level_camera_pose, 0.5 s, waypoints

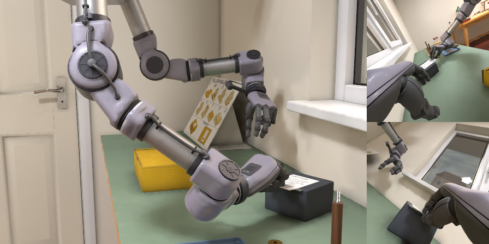R 205 298 939, 65 56 52, 44 -83 35, 1, tips 15 38 125, 21 54 125, 5 54 126, -11 40 62, -27 37 57. L 207 240 1257, -17 95 -26, -28 21 94, 62, tips 15 -8 124, 24 -86 125, 5 -85 125, -11 -40 66, -27 -38 59. Base. Camera 1180, 0 16 99, 100 1 0
R551575485565556552544417535001t500500500i500500500m500500500r500500500l500500500 L552560564483595474472521594062t500500500i500500500m500500500r500500500l500500500 B500500500

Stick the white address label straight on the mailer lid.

R552571485565556552544417535001t500505499m500497499r500501499l500501499 L552560564483595473471521593064i500499500l500500498
